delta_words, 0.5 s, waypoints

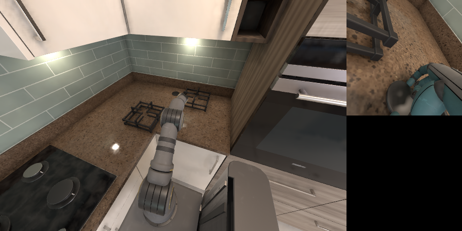R 2 620 715, 0 100 0, -41 0 91, 33, tips 13 8 92, 13 70 93, 5 37 59. Base. Head -69 43. Camera 620, 0 68 73, 100 0 0

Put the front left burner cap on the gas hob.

R left 1 up 44 tipaway 0 close 15t500506500i500495500m500500498 B500500500 E501500
